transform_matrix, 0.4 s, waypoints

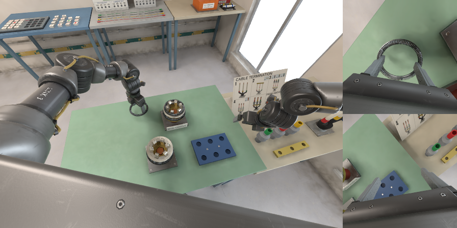R 519 -274 203, 42 -1 -91, -4 -100 0, 110. L 610 318 60, 0 1 -100, -51 -86 -1, 79. Base. Camera 122 14 752, 56 11 -82, 19 -98 0
right matrix: 0.906 -0.036 0.423 0.519 -0.033 -0.999 -0.013 -0.274 0.423 -0.002 -0.906 0.203; gripper: 0.110
left matrix: 0.860 -0.511 0.002 0.610 -0.511 -0.860 0.007 0.318 -0.001 -0.007 -1.000 0.060; gripper: 0.079
base: 0.000 0.000 0.000

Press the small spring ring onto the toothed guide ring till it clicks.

right matrix: 0.905 -0.036 0.423 0.518 -0.033 -0.999 -0.013 -0.274 0.424 -0.002 -0.906 0.204
left matrix: 0.910 -0.414 -0.006 0.547 -0.413 -0.910 0.005 0.269 -0.007 -0.002 -1.000 0.122; gripper: 0.083
